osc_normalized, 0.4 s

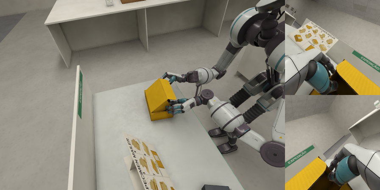R 699 -119 112, 85 43 -30, 49 -85 18, 2, tips 22 47 154, 30 72 155, 6 66 154. L 696 97 110, 85 -42 -31, -49 -85 -18, 24, tips 21 -36 153, 30 -81 155, 6 -80 154. Base. Camera 913 740 904, -5 -70 -71, -98 15 -8

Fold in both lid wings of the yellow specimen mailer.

[0.000, 0.000, 0.000, 0.000, 0.000, 0.000, 0.99, 0.000, 0.000, 0.000, 0.000, 0.000, 0.000, 0.000, 0.000, 0.000, -0.204, 0.042, 0.016, 0.000, 0.000, 0.000, 0.54, 0.000, 0.007, 0.000, -0.006, -0.012, -0.004, 0.000, 0.000, 0.000, 0.000, 0.000, 0.000]
